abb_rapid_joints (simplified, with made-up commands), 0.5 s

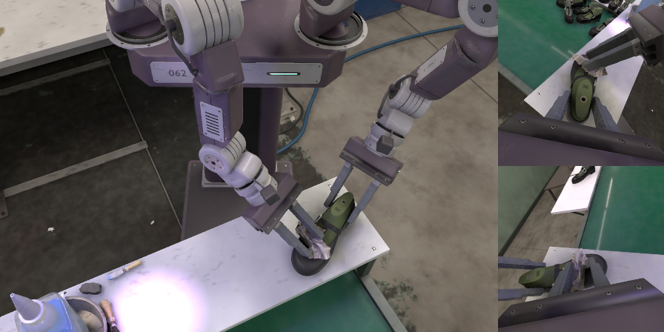R joints -32 67 112 148 45 18, 402 156 54, 34 63 -70, 76 -62 -20, 33. L joints 44 65 138 119 47 -30, 324 228 47, 49 -44 -76, -64 -77 3, 47. Torso joints 676. Camera 807 37 859, -59 0 -81, 0 100 0
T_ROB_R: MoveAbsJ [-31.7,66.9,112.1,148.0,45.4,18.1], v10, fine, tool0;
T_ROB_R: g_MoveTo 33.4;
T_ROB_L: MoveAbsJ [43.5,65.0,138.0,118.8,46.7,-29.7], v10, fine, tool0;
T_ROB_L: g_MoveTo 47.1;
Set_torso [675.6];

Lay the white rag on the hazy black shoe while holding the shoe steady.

T_ROB_R: MoveAbsJ [-30.6,62.2,116.7,146.8,45.8,18.4], v40, fine, tool0;
T_ROB_R: g_MoveTo 50.1;
T_ROB_L: MoveAbsJ [44.0,65.1,138.0,118.5,46.7,-29.9], v10, fine, tool0;
T_ROB_L: g_MoveTo 87.1;
